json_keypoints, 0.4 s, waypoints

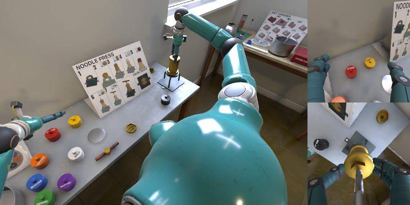R 486 -495 204, -1 -1 -100, 67 -74 0, 59, tips 0 -39 145, 12 37 146, -12 37 147. L 552 246 198, 71 -38 -60, -47 -88 0, 126, tips 0 75 145, 12 -74 147, -12 -74 147. Base. Camera -2 208 691, 46 -51 -73, -71 -71 5
{"right": {"points": [487.0, -494.5, 324.0, 459.9, -465.9, 204.0, 512.7, -524.5, 204.0], "thumb": [0.0, -38.8, 145.0], "index": [11.5, 37.3, 146.2], "middle": [-11.5, 37.1, 146.6]}, "left": {"points": [467.2, 291.2, 269.6, 517.6, 181.5, 197.8, 586.8, 310.2, 198.3], "thumb": [0.0, 75.1, 145.4], "index": [11.5, -74.1, 146.5], "middle": [-11.5, -74.1, 146.5]}, "base": [0.0, 0.0, 0.000]}

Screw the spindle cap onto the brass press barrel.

{"right": {"points": [487.1, -493.4, 322.5, 486.8, -462.0, 202.3, 486.7, -526.3, 202.7], "thumb": [0.0, -2.0, 133.1], "index": [11.5, 7.8, 138.9], "middle": [-11.5, 7.6, 139.4]}, "left": {"points": [467.3, 291.5, 269.6, 517.7, 181.7, 197.8, 586.9, 310.4, 198.3]}}
